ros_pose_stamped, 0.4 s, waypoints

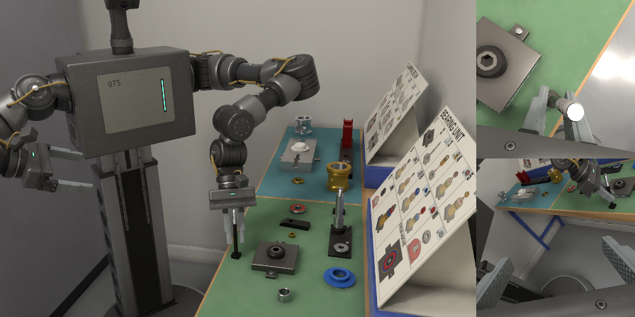R 371 -232 244, -3 91 -42, 95 -10 -28, 110. L 549 56 53, 43 -21 -88, -43 -90 0, 19. Base. Camera 1287 -384 608, -79 49 -37, 54 84 -4
right_pose: {position: {x: 0.3708, y: -0.2322, z: 0.2442}, orientation: {x: -0.674, y: -0.504, z: -0.310, w: 0.443}}
right_gripper: {position: 0.1100}
left_pose: {position: {x: 0.5492, y: 0.0556, z: 0.0528}, orientation: {x: 0.945, y: -0.216, z: 0.241, w: 0.057}}
left_gripper: {position: 0.0195}
base: {forward: 0.0000, left: 0.0000, turn_left: 0.000}

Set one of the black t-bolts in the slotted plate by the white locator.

right_pose: {position: {x: 0.3706, y: -0.2321, z: 0.2442}, orientation: {x: -0.674, y: -0.504, z: -0.310, w: 0.442}}
left_pose: {position: {x: 0.5490, y: 0.0559, z: 0.0572}, orientation: {x: 0.945, y: -0.216, z: 0.241, w: 0.057}}
left_gripper: {position: 0.0005}
